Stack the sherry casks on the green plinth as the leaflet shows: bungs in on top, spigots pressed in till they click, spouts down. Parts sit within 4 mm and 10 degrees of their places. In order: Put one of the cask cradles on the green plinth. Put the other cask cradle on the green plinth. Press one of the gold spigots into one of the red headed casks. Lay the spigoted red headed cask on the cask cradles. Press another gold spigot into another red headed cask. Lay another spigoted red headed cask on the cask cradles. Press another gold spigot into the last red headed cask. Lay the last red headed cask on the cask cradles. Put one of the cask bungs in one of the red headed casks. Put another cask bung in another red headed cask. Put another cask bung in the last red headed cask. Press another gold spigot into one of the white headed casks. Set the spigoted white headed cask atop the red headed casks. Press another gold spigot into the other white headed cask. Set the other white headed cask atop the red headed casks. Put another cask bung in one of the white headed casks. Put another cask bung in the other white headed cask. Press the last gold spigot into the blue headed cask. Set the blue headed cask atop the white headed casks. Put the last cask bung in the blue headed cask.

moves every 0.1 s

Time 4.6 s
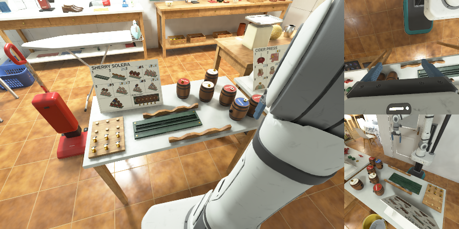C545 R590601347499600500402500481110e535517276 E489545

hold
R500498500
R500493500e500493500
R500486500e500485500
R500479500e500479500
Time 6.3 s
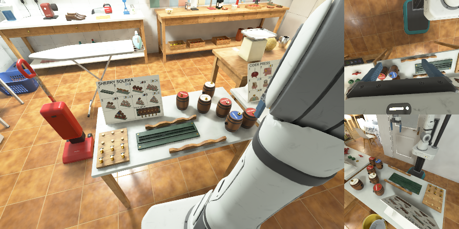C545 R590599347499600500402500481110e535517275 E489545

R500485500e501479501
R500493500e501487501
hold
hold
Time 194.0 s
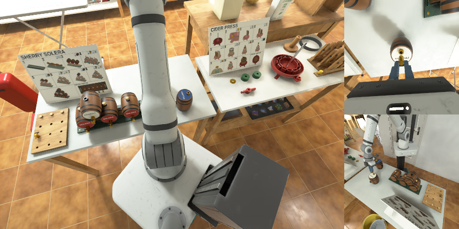C561 R476663422496598520402500482014e486536348 E445561

R500510498501499500500
R500512498
R500513499
R500512500
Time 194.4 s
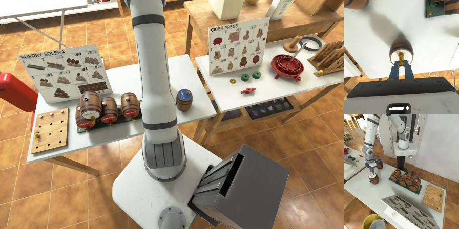C561 R476669421496598521402500481014e486538350 E445561

R500509500
R500505500
R500502500
R500503500
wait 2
R500504500
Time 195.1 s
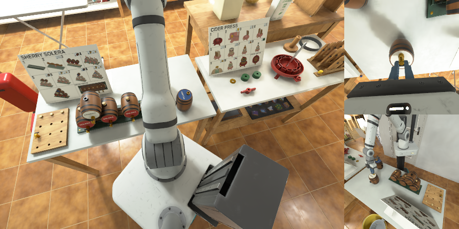C561 R476670422496598521402500481014e485539352 E445561

R500505500
R500508500
R500511500
R500514500
R500516500
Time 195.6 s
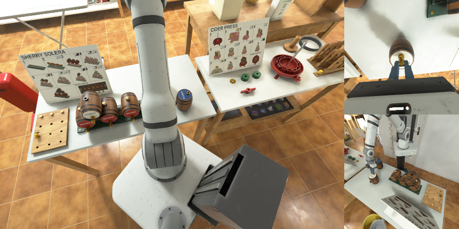C561 R476671422496598522402500481014e485539353 E445561

R499517501
R499517501
hold
hold
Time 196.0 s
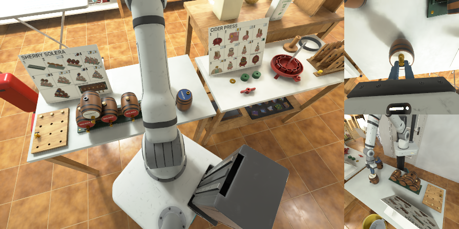C561 R476671422496597522402500481014e485540354 E445561

R499515501
R499513500
R499508500
R500504500
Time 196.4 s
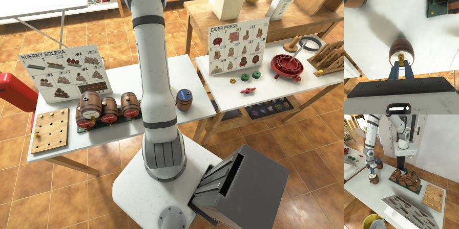C561 R476671422496597522402500481014e485539353 E445561

R500500500
R500496500
R500495499
R500495499
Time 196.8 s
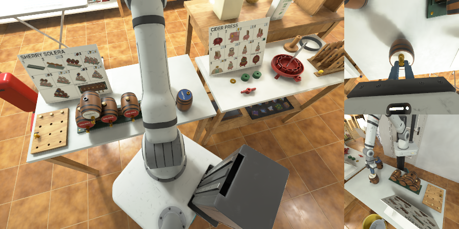C561 R476670421496598520402500481014e485539352 E445561

R500496500
hold
hold
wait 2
R500499500
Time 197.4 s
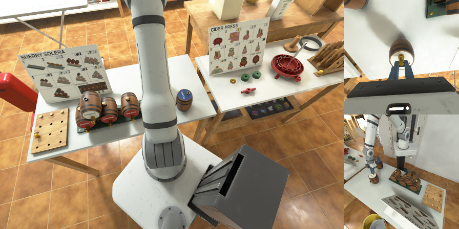C561 R476670421496598521402500481014e485539352 E445561

R500500500
R500501500
R500501500
R500501499
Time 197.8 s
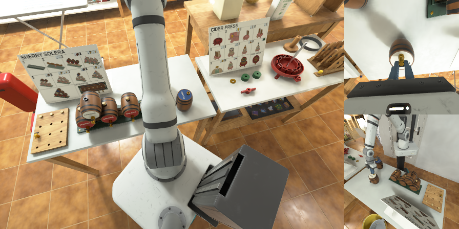C561 R476671421496598521402500481014e485539352 E445561

R500501499
hold
R500500500500500500510
hold
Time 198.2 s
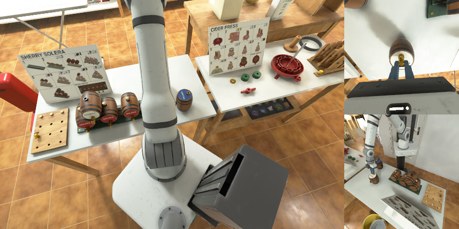C561 R476671421496598521402500481014e485539352 E445561

hold
hold
hold
hold
R500499500498500500540
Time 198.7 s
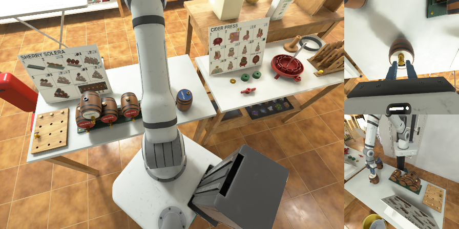C561 R476671421496598521402500481024e485539352 E445561

R500498502496500500540
R499498506492500499540
R498500509487500497540
R498501513481500496540
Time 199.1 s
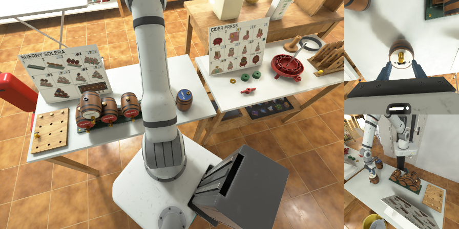C561 R476670423497599513402499481056e485542355 E445561

R498501515477500495540
R498501516475501495539
R498501515475501495500
R498500513477500495500
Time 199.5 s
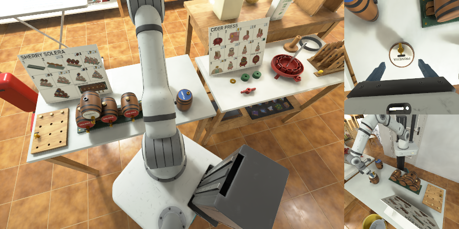C561 R475671429504597477402499482096e482559368 E445561

R498499512479500495500
R498499510482500496500
R498500508485500497500
R499499504490500498500
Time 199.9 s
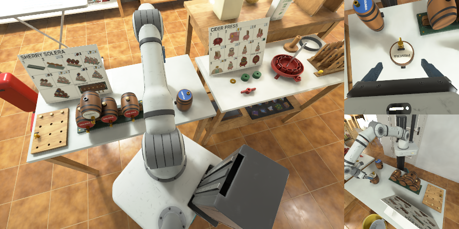C561 R474671434509587452402500481108e480580377 E445561

R500499502495500499500
R500499500498500500500
hold
hold
